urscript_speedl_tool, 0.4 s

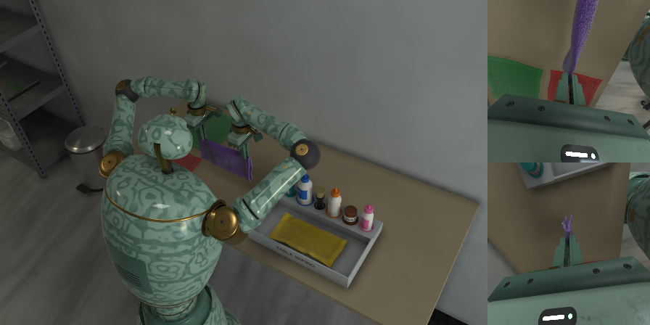R -89 1154 1232, 0 100 0, -58 0 -82, 6. L -250 1155 1348, 0 100 0, -58 0 -81, 5. Base. Camera 1379, -6 70 72, 100 8 0

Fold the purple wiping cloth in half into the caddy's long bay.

speedl(in_tool([0.000, 0.000, 0.000, 0.00, 0.00, 0.00]), a=5) # right
rq_move(239) # right
speedl(in_tool([0.000, 0.000, 0.000, 0.00, 0.00, 0.00]), a=5) # left
rq_move(241) # left
set_base([-0.023, -0.047, 0.000])
